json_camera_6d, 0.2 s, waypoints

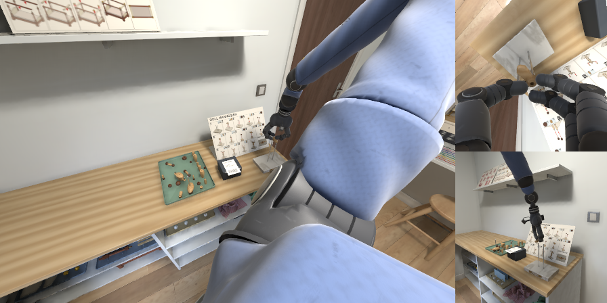R 272 -80 894, -4 61 79, -96 -24 14, 6, tips 0 -17 159, 15 16 161, -15 7 159. Base. Head -56 40. Camera 724, 0 -76 -64
{"arm": {"position": [0.272, -0.080, 0.894], "rotation": [-0.276, 0.756, -0.593, -0.960, -0.242, 0.139], "gripper": 0.006, "thumb": [0.000, -0.017, 0.159], "index": [0.015, 0.016, 0.161], "middle": [-0.015, 0.007, 0.159]}, "base": [0.000, 0.000, 0.000], "head": [-0.981, 0.695]}

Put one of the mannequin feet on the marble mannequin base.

{"arm": {"position": [0.266, -0.073, 0.902], "rotation": [-0.276, 0.756, -0.594, -0.960, -0.242, 0.139], "gripper": 0.000, "thumb": [0.000, -0.013, 0.157], "index": [0.015, 0.013, 0.160], "middle": [-0.015, 0.007, 0.159]}, "base": [0.000, 0.000, 0.000], "head": [-0.978, 0.695]}
